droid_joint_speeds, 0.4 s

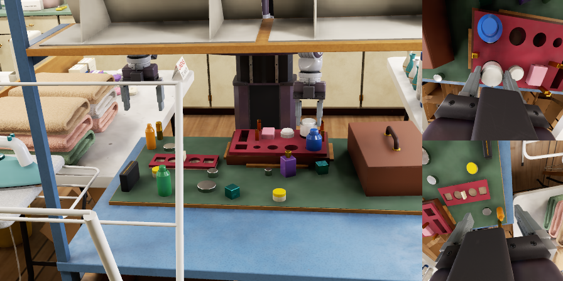R joints 16 37 19 90 0 34 -16, 471 -308 192, 0 0 -100, 0 -100 0, 94. L joints -3 6 76 88 -32 0 32, 359 172 100, 18 -1 -98, -5 -100 0, 51. Torso joints 839. Base. Camera 1955 171 750, -90 -17 -40, -16 98 -6

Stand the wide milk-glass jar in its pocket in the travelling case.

[0.00, 0.00, 0.00, 0.00, 0.00, 0.00, 0.00, 0.00, -0.01, 0.07, 0.26, -0.33, 0.01, 0.00, -0.02, 0.56, 0.000, 0.000, 0.000, 0.000]
